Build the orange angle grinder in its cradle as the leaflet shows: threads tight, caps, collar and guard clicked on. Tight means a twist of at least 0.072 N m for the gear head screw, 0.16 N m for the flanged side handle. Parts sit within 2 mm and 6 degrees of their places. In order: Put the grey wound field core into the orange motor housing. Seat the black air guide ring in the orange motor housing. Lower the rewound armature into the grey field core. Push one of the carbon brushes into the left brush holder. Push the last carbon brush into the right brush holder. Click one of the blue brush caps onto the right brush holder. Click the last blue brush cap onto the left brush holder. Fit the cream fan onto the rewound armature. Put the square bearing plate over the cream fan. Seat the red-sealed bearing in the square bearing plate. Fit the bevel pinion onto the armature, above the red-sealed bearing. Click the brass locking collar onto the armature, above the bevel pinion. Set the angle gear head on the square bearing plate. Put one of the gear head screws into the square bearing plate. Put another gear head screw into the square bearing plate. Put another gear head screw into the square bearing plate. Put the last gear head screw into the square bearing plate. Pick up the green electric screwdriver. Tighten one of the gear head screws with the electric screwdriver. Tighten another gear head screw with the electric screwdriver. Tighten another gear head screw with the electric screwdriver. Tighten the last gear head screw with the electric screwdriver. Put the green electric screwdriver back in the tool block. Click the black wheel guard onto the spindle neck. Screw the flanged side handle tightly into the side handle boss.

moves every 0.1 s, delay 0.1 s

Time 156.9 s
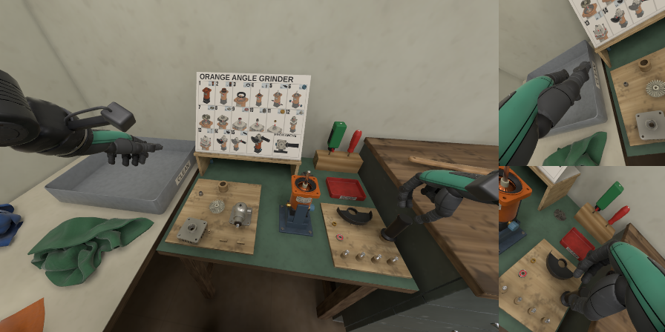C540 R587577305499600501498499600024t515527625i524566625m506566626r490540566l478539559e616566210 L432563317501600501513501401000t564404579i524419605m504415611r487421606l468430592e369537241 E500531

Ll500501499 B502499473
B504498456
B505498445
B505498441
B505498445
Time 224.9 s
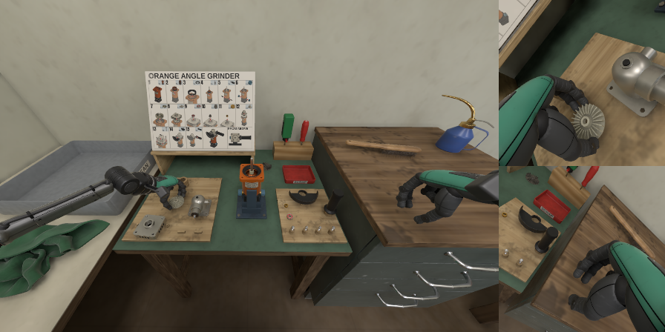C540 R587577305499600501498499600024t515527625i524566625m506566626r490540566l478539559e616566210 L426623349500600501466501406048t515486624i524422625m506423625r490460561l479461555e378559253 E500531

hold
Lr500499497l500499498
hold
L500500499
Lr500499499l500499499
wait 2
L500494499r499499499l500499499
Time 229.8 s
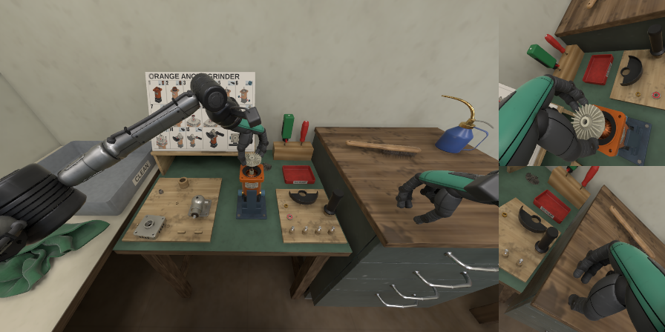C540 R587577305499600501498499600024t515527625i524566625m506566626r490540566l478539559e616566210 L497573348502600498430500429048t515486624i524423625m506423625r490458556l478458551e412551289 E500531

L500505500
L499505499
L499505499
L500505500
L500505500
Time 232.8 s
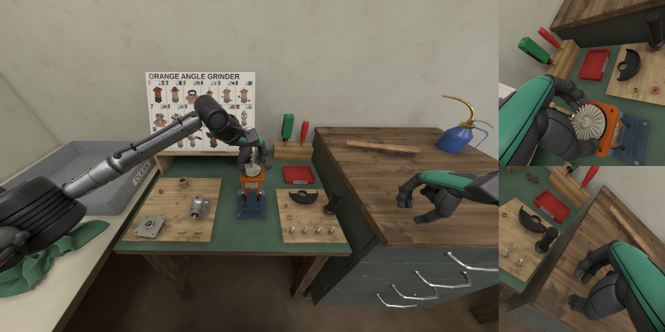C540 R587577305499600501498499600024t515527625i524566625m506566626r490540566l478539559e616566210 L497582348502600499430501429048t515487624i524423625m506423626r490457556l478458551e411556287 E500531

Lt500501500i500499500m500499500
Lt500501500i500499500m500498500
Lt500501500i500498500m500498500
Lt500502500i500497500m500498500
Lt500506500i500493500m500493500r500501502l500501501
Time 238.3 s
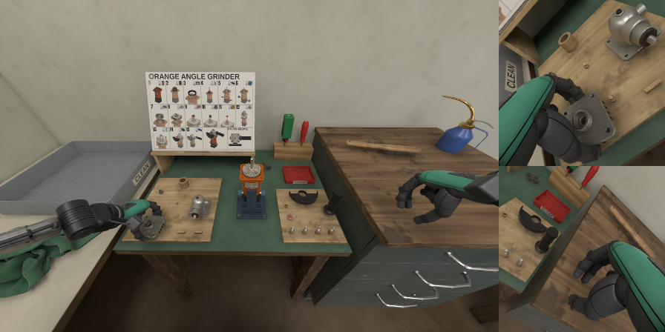C540 R587577305499600501498499600024t515527625i524566625m506566626r490540566l478539559e616566210 L413624323501600501489501401068t515495624i524412626m506412625r490460565l478461559e368543233 E500531

Lt502471497i499513500m500513498r500500497l501499497
Lt502470496i499516499m500516497r500500497
Ll500500498
Lr500500497l500500498
Ll500500498
hold
L501498500r500499497l500499498
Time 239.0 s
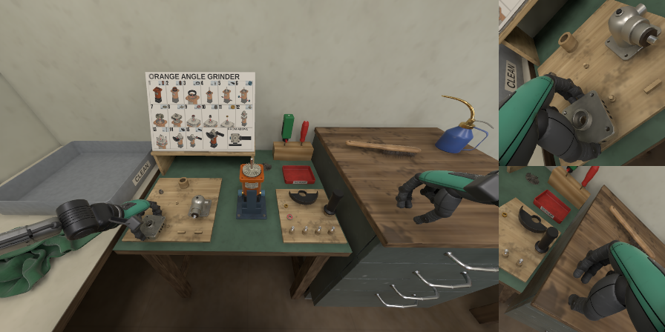C540 R587577305499600501498499600024t515527625i524566625m506566626r490540566l478539559e616566210 L413624323501600501489501401066t515493625i523412625m506412625r490460559l479460554e368543233 E500531

L503491501
L506482502
L514475504500499500500r500499499l500499498
L524470506
L534466509500499500500
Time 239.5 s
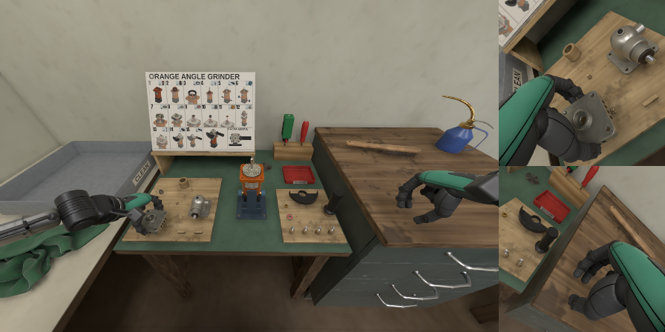C540 R587577305499600501498499600024t515527625i524566625m506566626r490540566l478539559e616566210 L418616325501600501490501401066t515493625i523412625m506412625r490458557l478459551e368543233 E500531

L543463512500498500500r500499499e508516527
L549462514500498500500
L551461515500498500500
L552462515500498500500
L553461515500498500500
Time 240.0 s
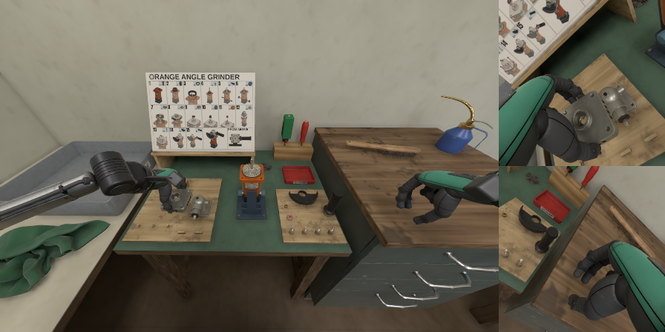C540 R587578305499600501498499600024t515527625i524566625m506566626r490540566l478539559e616566210 L442597332501600501493501400065t515493625i524412625m506412625r490457556l478458551e374552249 E500531

L554462515500498500500e537509554
L554463514500498500500
L554464515500498500500
L554464515
L552467514501499500500
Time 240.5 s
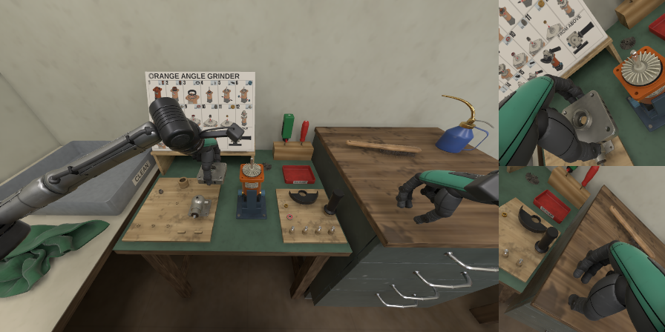C540 R587577305499600501498499600024t515527625i524566625m506566626r490540566l478539559e616566210 L471577340502600500497500400066t515493625i524412625m506412625r490457556l478458551e395556276 E500531

L550470513501498500500
L544477511e543484523
L537486510500499499500e534486516
L524497507501499499500
L513506503
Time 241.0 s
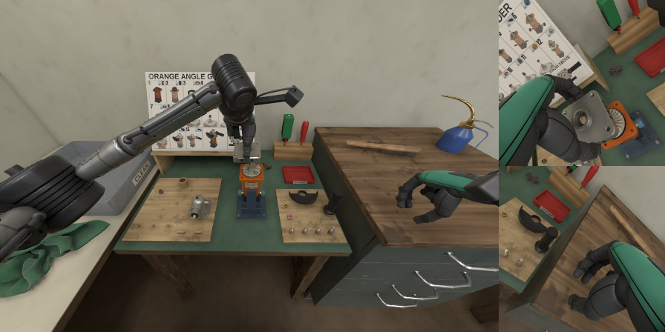C540 R586577305499600501498499600024t515527625i524566625m506566626r490540566l478539559e616566210 L495565347502600500500500400066t515493625i524412625m506412625r490457556l478458551e421549292 E500531

L504505501
hold
hold
L500500500
Lt501470495i500515499m499515498
L499502500499500500500
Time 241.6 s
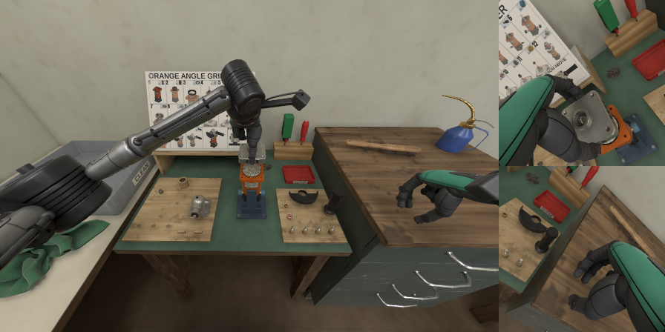C540 R587577305499600501498499600024t515527625i524566625m506566626r490540566l478539559e616566210 L497567347502600501500501400065t515493625i524412625m506412625r490457556l478458551e422549293 E500531

L499503500499500499500
L499504500499500499500
L499504500t501471496
L499505500t501474497i499513500m500513499
L500505499t501475498i499512500
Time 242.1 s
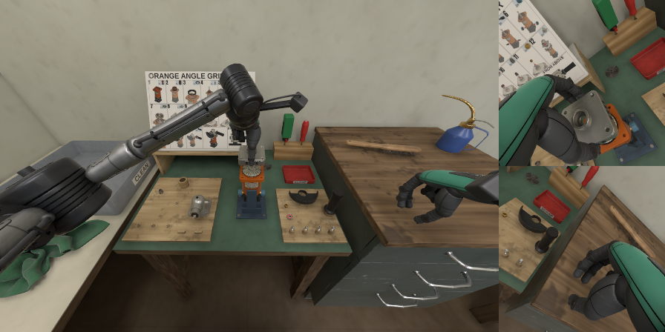C540 R587577305499600501498499600024t515527625i524566625m506566626r490540566l478539559e616566210 L496569348503600499500499400065t514493624i524413625m506412625r490457556l478458551e421551292 E500531

L500505499t501477498m500512499
L500504500i499512500
L500504500t502473497i499513499m499513498
L500505500t502471496i499514499m499514498
L500505500t503470496m499515498
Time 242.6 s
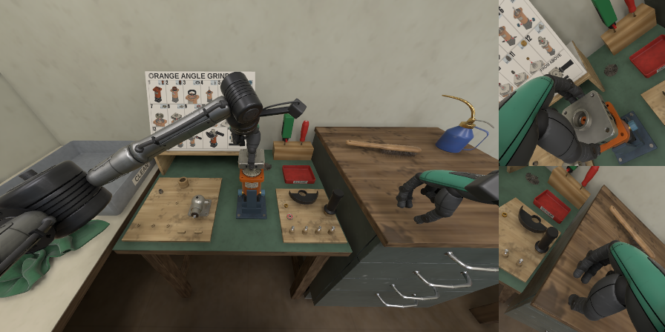C540 R587577305499600501498499600024t515527625i524566625m506566626r490540566l478539559e616566210 L496572347503600499500499400066t514493624i524413626m506412626r490457556l478458551e421552292 E500531

L500504500
L500504500
L500505499
L500505499
L500505500
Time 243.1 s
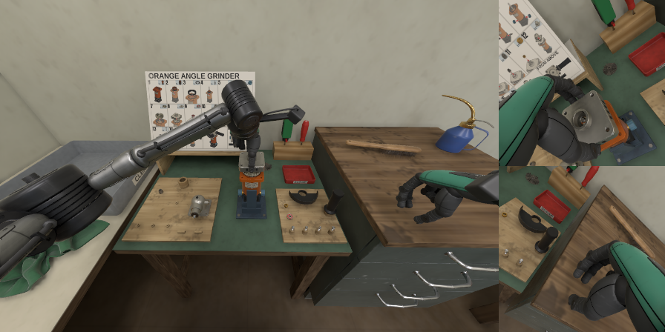C540 R587577305499600501498499600024t515527625i524566625m506566626r490540566l478539559e616566210 L497575347503600499500499400066t515493624i524413625m506412626r490457556l478458551e421553291 E500531

L500505500t502471496m500514498
L500505500
L500504500
L499504500
L499505500t502472497m499513498
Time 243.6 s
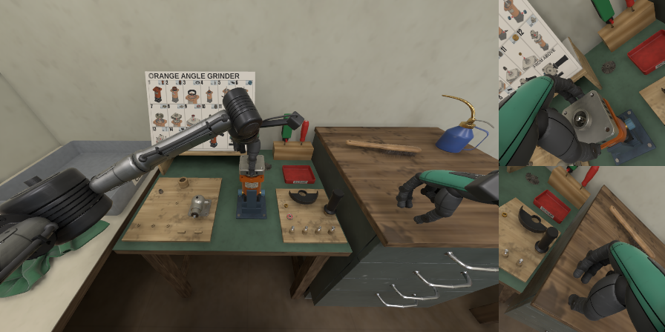C540 R587577305499600501498499600024t515527625i524566625m506566626r490540566l478539559e616566210 L497578347503600499500499400066t515493624i524413625m506412626r490457556l478458551e420555291 E500531

L500505499
L500505499
L500504500
L500504500
L500503500
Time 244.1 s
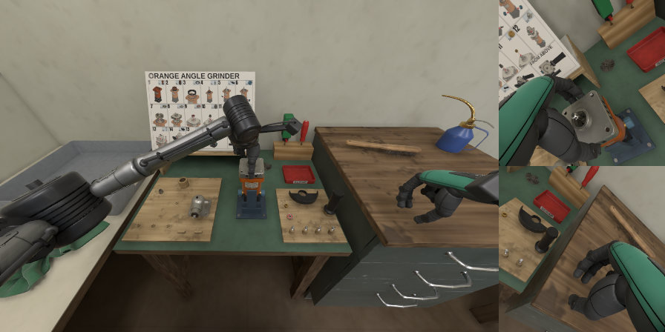C540 R587577305499600501498499600024t515527625i524566625m506566626r490540566l478539559e616566210 L496581347503600499500499400066t515493624i524413625m506412626r490457556l478458551e420556290 E500531

L500502500
L500502500
Lt502471496m500514498
L500501499
hold
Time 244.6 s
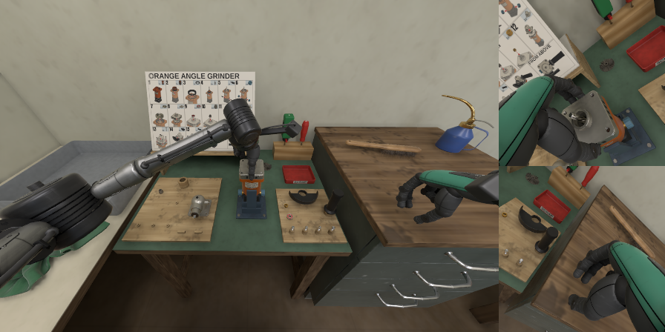C540 R587577305499600501498499600024t515527625i524566625m506566626r490540566l478539559e616566210 L496582347503600500500500400066t515493624i524413625m506413625r490457556l478458551e420557290 E500531

hold
Rt500499500i500502501m500500499
Rt500491501i499511502m499492494
Rt500477502i497525502m499479476
Rt501469500i496532499m500478460
Rt500471497i493526496m501489464
Ri494514496m501500477
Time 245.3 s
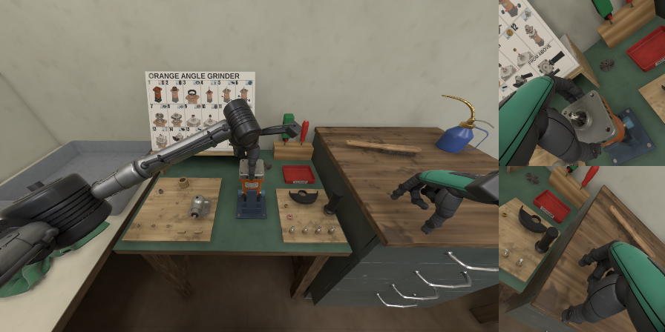C540 R587577305499600501498499600054t515501626i520597627m506543591r490540566l478539559e616566210 L496582347503600500500500400065t515493624i524413625m506412625r490457556l478458551e420557290 E500531

Rm500501489
Rt500497499
hold
Rm500500499 Lt501485499i499507500m500507499
Lt500501500i500501500m500501500
Li500499500m500499500
Lt500501500i500499500m500499500
Lt500501500i500498500m500498500
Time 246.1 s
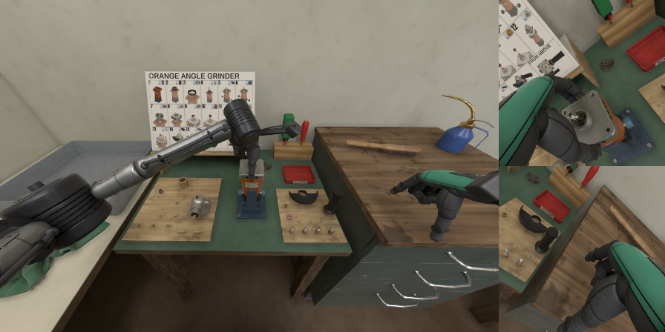C540 R587577305499600501498499600072t515488623i515606624m506544574r490540566l478539559e616566210 L496582347503600500500500400070t515495624i524411625m506411625r490457556l478458551e420557290 E500531

Lt500502500i500498500m500498500
Lt500508500i500492500m500492500r500500503l500501503
Lt500508500r500501504
Li500496500m500495500r500502507l501502506
Lm500499500l500501503
R494501503500497500500 Lr499499503l500500503
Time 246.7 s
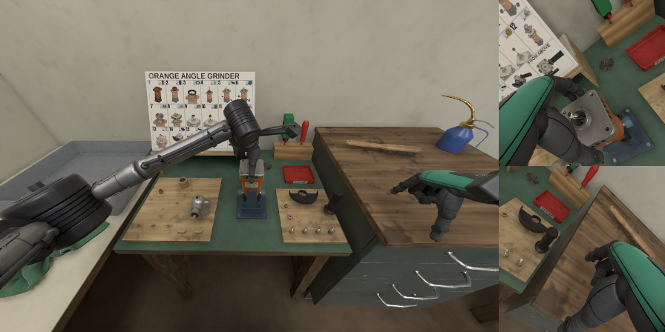C540 R587577305499600501498499600072t515488623i515606624m506544574r490540566l478539559e616566210 L497582347503600499500499400086t515504624i524403625m506402625r490459560l478460554e420557290 E500531

R484504508500492500500 Lr500500502l500500502
R475508513500488500500t500510502i500495502 L500493500r500500502
R471513515500487500500t500515502i500489502 L500481500r500501502
R471516516501486500500t500515498i500489501 L497470499l501500501
R471518515501486500500t500510494i500489497 L490466496500501500500e494483502
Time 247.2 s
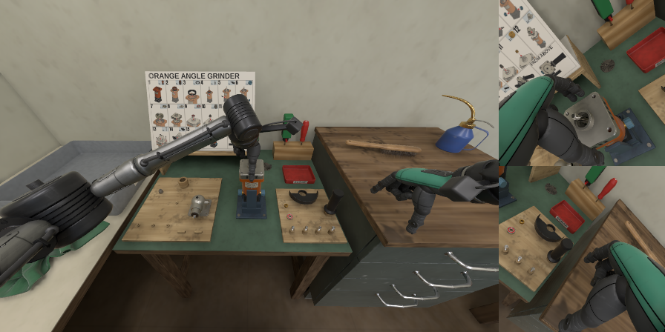C540 R577580310500600501482499598060t515497625i515600625m506544574r490540566l478539559e619561215 L497579347503600500500500400087t515504624i524403625m506402625r490459565l478460558e420556290 E500531

R471519515501486500500t500509488i500490491 L476472491500503500500e479488496
R471520515501486500500t501510485i500488484 L457486485500504500500l500501501e460498485
R471521514501486501500t501511488i501489486 L444501481500505500500e448506474
R473520513500487501500t501509493i501490491 L439509480500505501500e443507464
R476519513500487500500t500503498i501497498e490430542 L439514479499505501500e444505457
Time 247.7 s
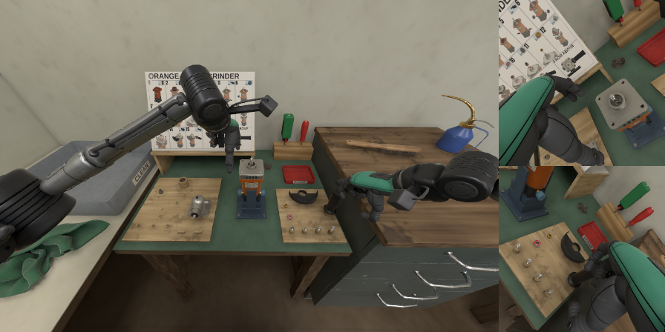C540 R562591318500600501457499590031t516516609i516579610m506544574r490540566l478539559e624540229 L480568341503600500495501400087t515504624i524403625m506402625r490460566l479461559e405552285 E500531

R476520513501487500500t500504499i500497499e483451544 L440515479499505501500e446500450
R474521513501487501500t500500499 L444515480499505501500
R474521514501487501500t500503499i500495498m500500498r500500499l500500499 L451513482500505501500
R474523514501486501500t500502500i500498500m500500499r500500501l501500500 L461512485500504500500
R474523514501486501500t500501500i500498500r499500500 L472508490499502500500
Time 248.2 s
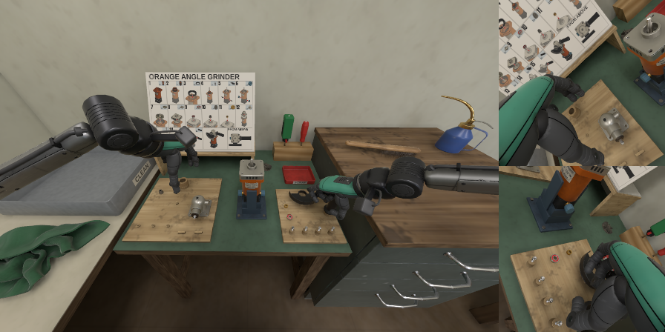C540 R549602326501600501437500578022t516521606i517572607m506544574r490540566l478539559e615515253 L450576331501600501485501401087t515504624i524403625m506402625r490460566l478461560e379552259 E500531

R476522513500487501500t500499501i500500501m500500501r500500501l500500501 L483505494499501500500
R479521511500489501500t500501500i500499500 L493502498
R482519510501490501500t501505499i501495499m500500498r500500498l500500498
R485518508501491501500t501501500i500500501m500500501r500500499l501500500
R488517506501492501500m500500501r500500501
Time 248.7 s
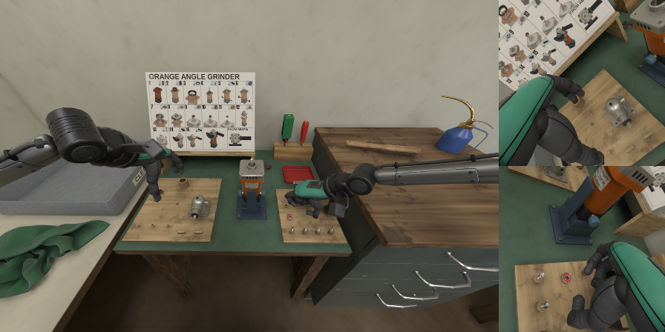C540 R537614332500600501421500561018t516524606i517569607m506544573r490540566l479539559e605518270 L442578328502600500483501401087t515504624i524403625m506402625r490460566l478461560e373548249 E500531

R489517506501492500500t500498501r500500501l500500501e492516513
R492516505500494500500i500501500e491512512
R495515502500497500500
R498509501
R500505499
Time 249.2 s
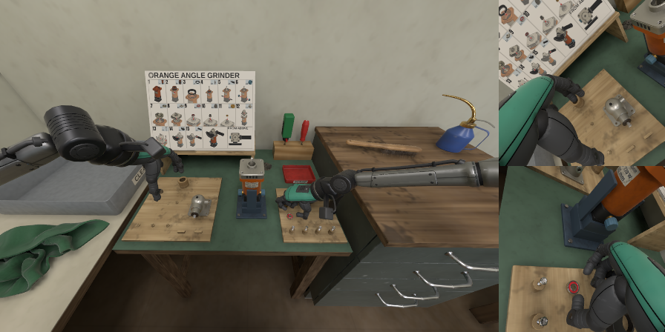C540 R532622335500600501414500551019t517523607i517571608m506544574r490540566l479539560e601525276 L442578327502600500483501401087t515504624i524403625m506402625r490460566l478461560e373548249 E500531

hold
hold
R500500500
R500501500
R500503500e498501502
R500505500e497501503
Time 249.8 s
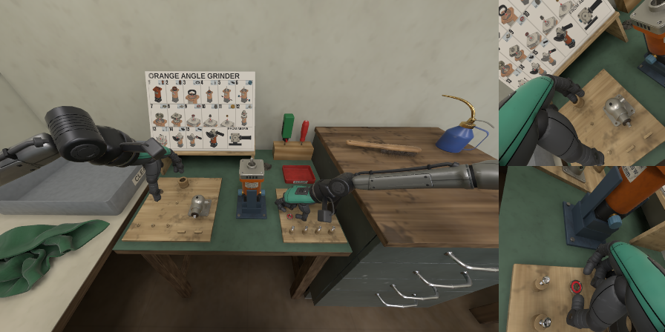C540 R532624335500600502414499551019t517523607i517571608m506544574r490540566l479539560e601526276 L442578328501600500483500401087t515504624i524403625m506402625r490460566l478461560e373548249 E500531

R501505500e497501503
R501505500e496498503
R500505500e495498504
R500505500e496501503
R500505499e497501503
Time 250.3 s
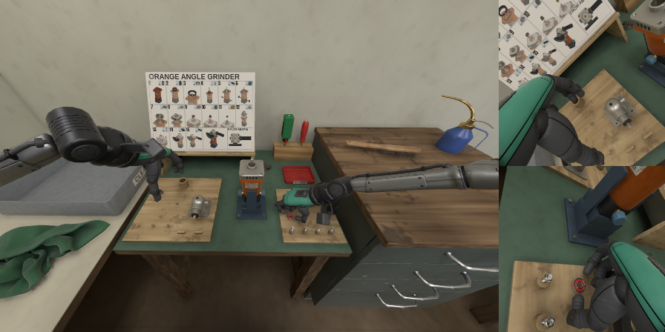C540 R532627335500600502414499551019t517523607i517571608m506544574r490540566l479539560e599526278 L442578328501600500483501401087t515504624i524403625m506402625r490460566l478461560e373548250 E500531

R500502500e497497502
R500503500500499500500e497500502
R500501501e499501501
Re499500501
R500501499
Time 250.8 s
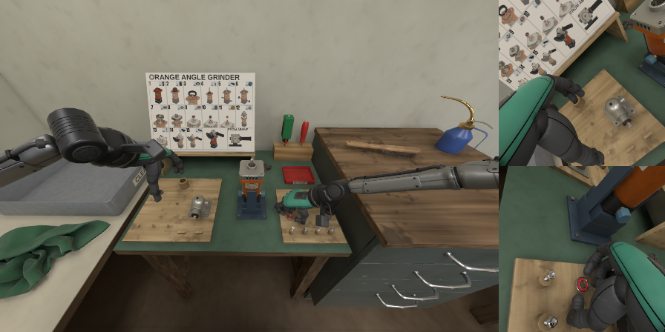C540 R532629336500600502414499551019t517523607i517570608m506544574r490540566l479539560e598527279 L442578328501600500483500401087t515504624i524403625m506402625r490460566l478461560e373548250 E500531

hold
Rt500505500i500495500
hold
hold
Ri500496501
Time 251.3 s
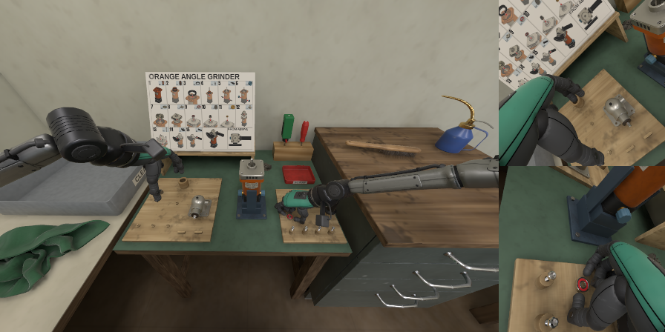C540 R531629335500600502414499551014t517526606i517567607m506544574r490540566l479539560e597526279 L442578328501600500483500401087t515504624i524403625m506402625r490460566l478461560e373548250 E500531

Rt500502500i500496501
Ri501495500
Rt501503500i501495500
Rt500500499i500499499
Rt500503498i500498498m500500497r500500497l500500498
Rl501500497
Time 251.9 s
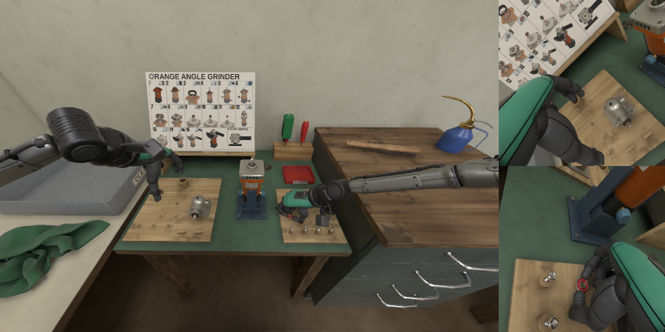C540 R531629335500600502414499551009t517529607i518562608m506544574r490540566l479539560e597526279 L442578328501600500483500401087t515504624i524403625m506402625r490460566l478461560e373548250 E500531

Ri500497500m500500497r500500497
Rt500501500i500498500m500500497r500500497l501500498
Ri500497500m500500497l500501498
Rm500500497r500501498
Rt501502499i501496499m500500497r500501498l500501498
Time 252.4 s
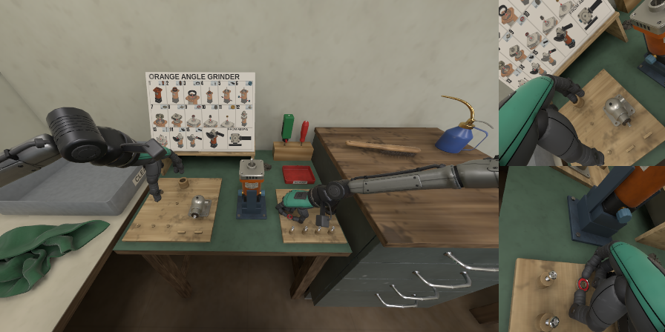C540 R531629335500600502414499551008t517530606i518563607m506544569r490540561l479540556e597526279 L442578328501600500483500401087t515504624i524403625m506402625r490460566l478461560e373548250 E500531

R501497500r500501498
R501492500t500502499m500501498r500501498l500501498
R500491500
R499494499t499500499i500497499
Rm500500501r499500501l500499501
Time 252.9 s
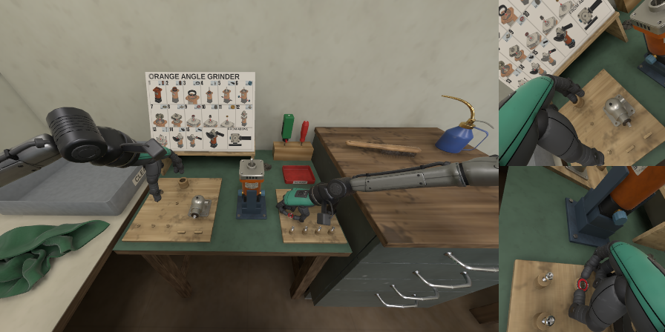C540 R532627335500600502414499551008t518530607i518562608m506545566r490541559l478541553e598525279 L442578328501600500483500401087t515504624i524403625m506402625r490460566l478461560e373548250 E500531

Rm500499502
Rt500501499i500498499r500500501
R499493501
R497481502500501499500
R495466503500502498500
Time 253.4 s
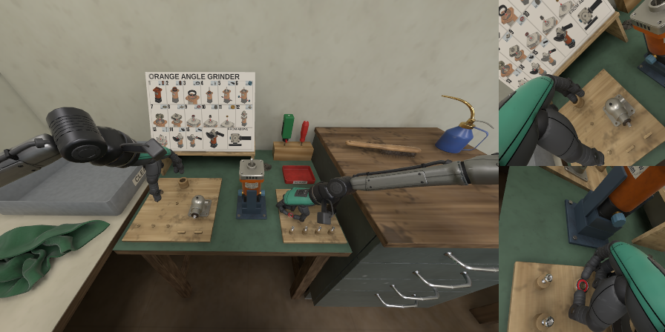C540 R531624335500600501414499551009t517529606i518562608m506544567r490541560l478540554e597521278 L442578328501600500483500401087t515504624i524403625m506402625r490460566l478461560e373548249 E500531

R491454504499502498500
R488445506499502498500l501500501
R487440507499503497500t500503499i500496499l501500500e496472490
R486438508499503496500i501496499m500500499e499480490
R485438509499503497500r500501499l500501499e500486492
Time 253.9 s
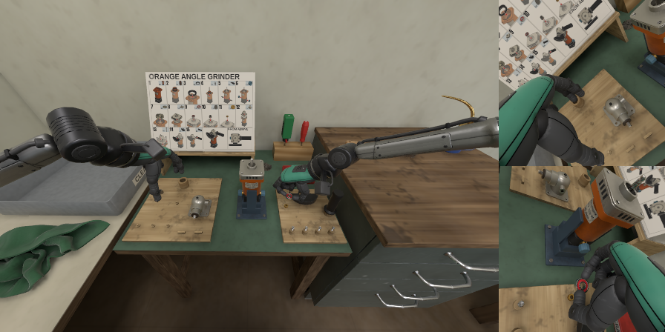C540 R527600338504600501416503554008t517530606i518562608m506544567r490541560l479540554e595507275 L442578328501600500483500401087t515504624i524403625m506402625r490460566l478461560e373548250 E500531

R486441508499502497500t500503498i501495498m500501498r500501498l500501499e500492495
R488448507499502497500l500501499e496490497
R490459506499502498500l500500499e494491499
R492469504500501499500e496496501
R495482502500501499500e499502502
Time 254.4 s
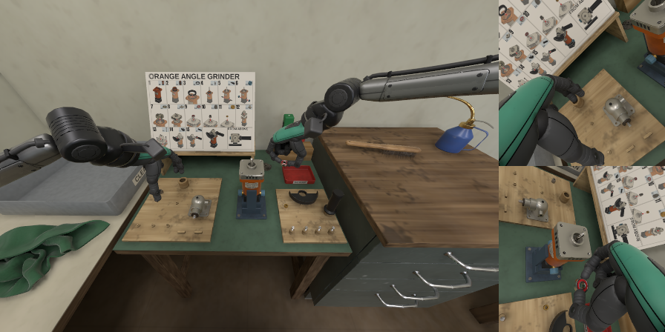C540 R520569342509600499419508558008t517530607i518562608m506545565r490542558l478541553e594501272 L442578328501600500483500401087t515504624i524403625m506402625r490460566l478461560e373548250 E500531

R498492501e500501501
hold
hold
hold
hold
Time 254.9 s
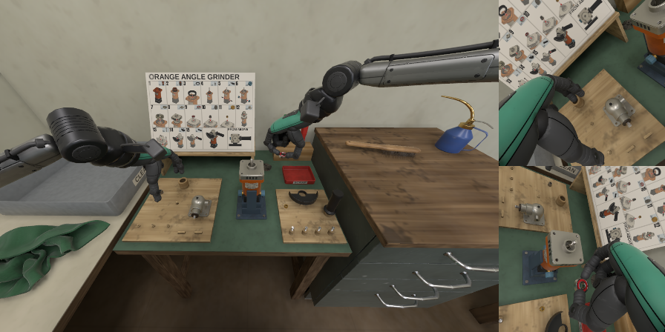C540 R519566342510600499420508559008t517530607i518562608m506545565r490542558l478541553e594501273 L442578328501600500483500401087t515504624i524403625m506402625r490460566l478461560e373548250 E500531

B501501501
B504508511
L499500500 B510519525
B514526533
B512522528
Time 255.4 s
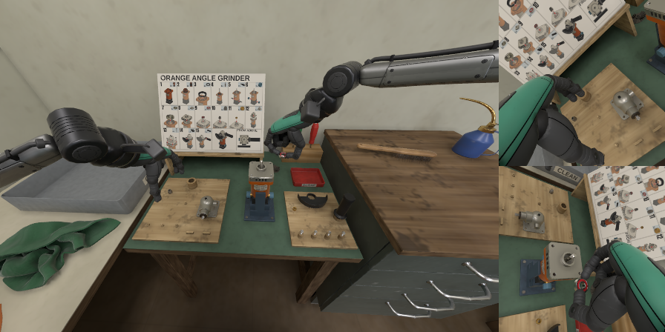C539 R518566342509600500420507559008t517530607i518562608m506545565r490542558l478541553e594502271 L441578328501600501483501401087t515504624i524403625m506402625r490460566l478461560e373548251 E500531

B506511514
hold
hold
hold
hold
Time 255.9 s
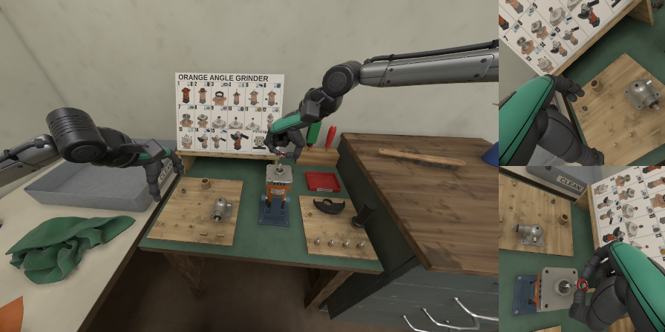C539 R518566342509600500420508559008t517530607i518562608m506545565r490542558l478541553e592501273 L441578328501600501483501401087t515504624i524403625m506402625r490460566l478461560e371548250 E500531

hold
hold
hold
hold
hold
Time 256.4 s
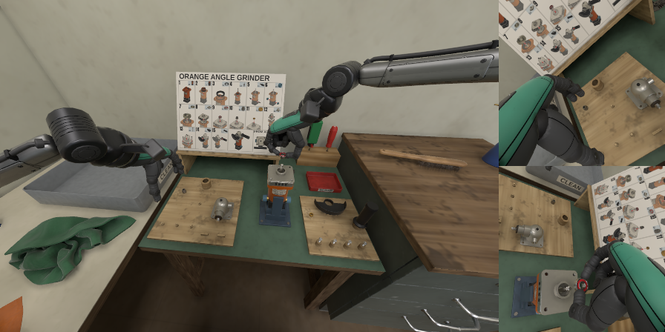C540 R519566342510600499420508559008t517530607i518562608m506545565r490542558l478541553e593501273 L441578328501600500483500401087t515504624i524403625m506402625r490460566l478461560e373548249 E500531

R498505500
R498511499500499500500
R499512499
R501509499
R501505499
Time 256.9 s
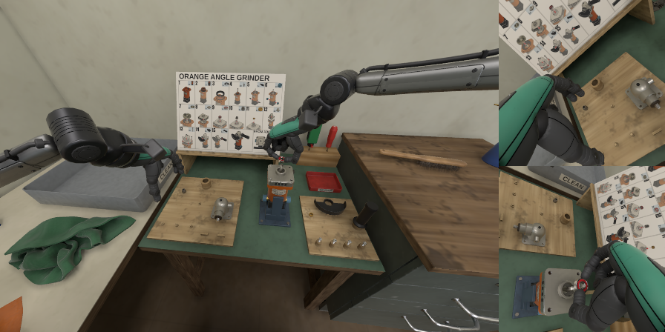C540 R518571342510600499419508558008t517530607i518562608m506545565r490542558l478541553e593503273 L442578328501600500483500401087t515504624i524403625m506402625r490460566l478461560e373548249 E500531

R500502500
hold
hold
hold
hold
R500500499500500499500
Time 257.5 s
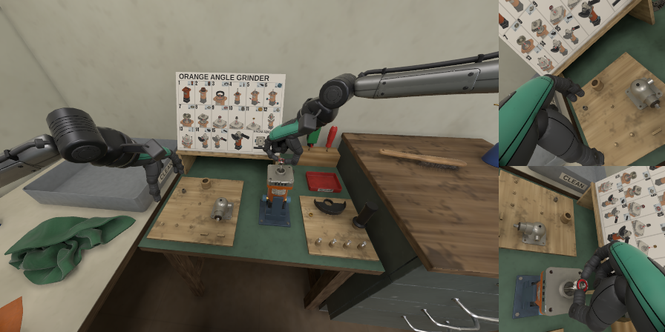C540 R518571342510600499419508558008t517530607i518562608m506545565r490542558l478541553e593503274 L442578328501600500483500401087t515504624i524403625m506402625r490460566l478461560e373548249 E500531

R501501499
R501502499500500498500
R501503499
R500504499
R500505500
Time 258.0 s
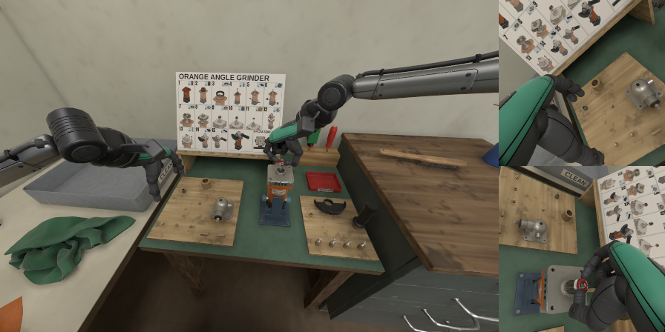C540 R519573342512599499419510558008t517530607i518562608m506545565r490542558l478541553e593502274 L442578328501600500483500401087t515504624i524403625m506402625r490460566l478461560e373548249 E500531

R500505500
R500505500
R500505499
R500505499
R500505500
